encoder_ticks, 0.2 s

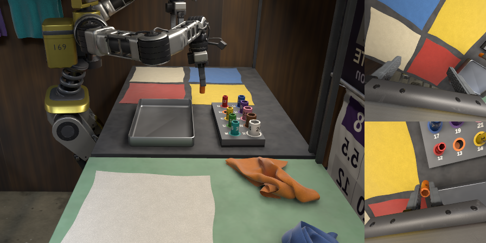R joints 95 61 -88 113 87 -91 66, 431 -269 104, 13 -3 -99, -25 -97 0, 20. L joints 117 14 -90 87 -64 97 -105, 403 7 243, 0 0 -100, 0 -100 0, 110. Torso joints 368. Base. Camera 15 -1429 507, 25 87 -42, 96 -27 1
3124,2747,1047,3331,3039,1007,2796,20,3384,2211,1019,3041,1324,3156,849,110,368,0,0,2048

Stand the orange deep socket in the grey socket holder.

3146,2764,1058,3290,3058,984,2738,0,3384,2210,1019,3040,1324,3156,849,110,367,0,0,2048
